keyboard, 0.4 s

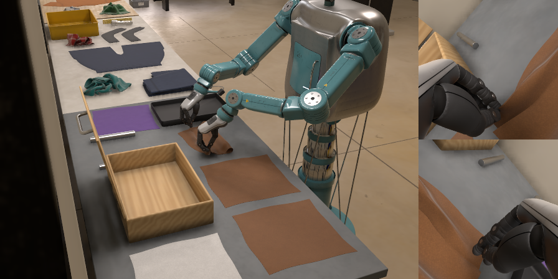R -80 850 1670, -1 100 -1, -85 -1 -53, 0, tips 14 54 118, 24 48 125, 3 47 124. L -6 851 1474, 0 100 0, 98 0 22, 0, tips 16 -45 122, 23 -54 124, 5 -51 123. Base. Camera 1736, 0 48 87, 100 0 0

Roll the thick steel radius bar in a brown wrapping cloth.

R> thumb -3 -3 0 index 4 4 2 L> d1 w1
